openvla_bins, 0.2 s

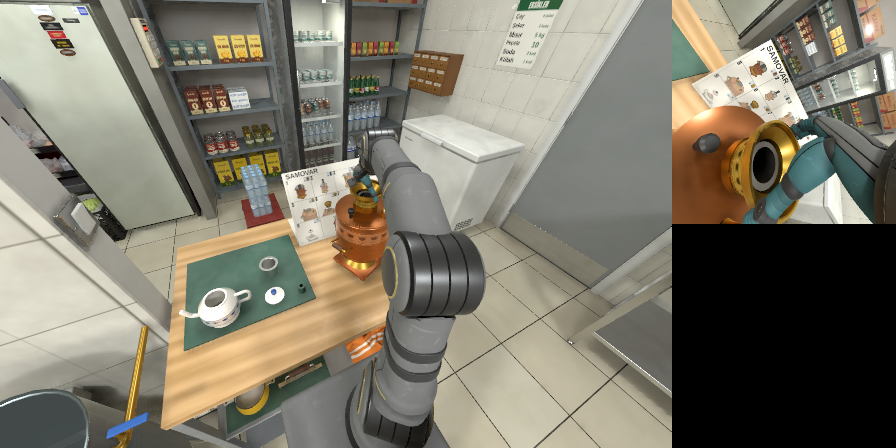R 91 -103 682, 28 64 72, -37 -61 70, 81, tips 14 -21 98, 18 94 101, 4 93 105. Base. Camera 1559, 0 -75 -66

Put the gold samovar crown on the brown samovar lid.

128 128 128 128 128 128 255 127 125 126 128 132 126 128 132 126 128 128 128
